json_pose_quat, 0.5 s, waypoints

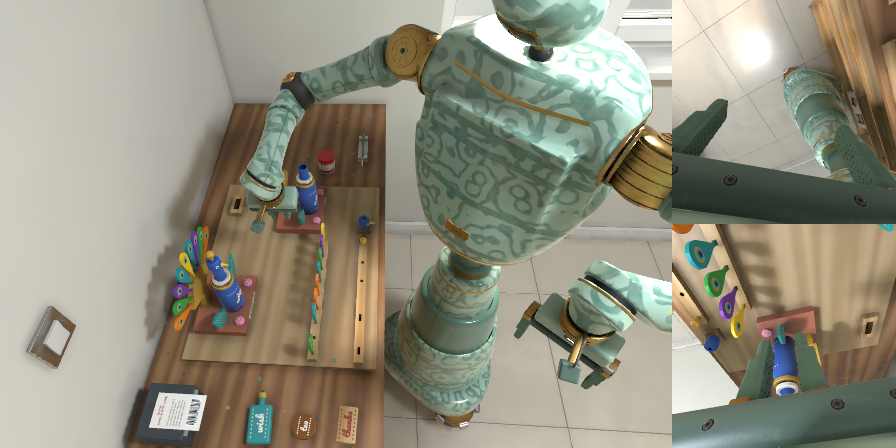R 348 -371 239, -21 -18 -96, 66 -75 0, 23. L 291 288 387, 0 0 -100, 0 -100 0, 110. Base. Camera 709 253 1126, -39 -45 -80, -71 70 -5
{"right": {"position": [0.348, -0.371, 0.239], "rotation": [0.048, 0.926, 0.350, -0.132], "gripper": 0.023}, "left": {"position": [0.291, 0.288, 0.387], "rotation": [0.000, 1.000, 0.000, 0.001], "gripper": 0.110}, "base": [0.000, 0.000, 0.000]}

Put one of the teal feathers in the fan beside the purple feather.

{"right": {"position": [0.429, -0.196, 0.180], "rotation": [-0.008, 0.936, 0.352, 0.021]}}
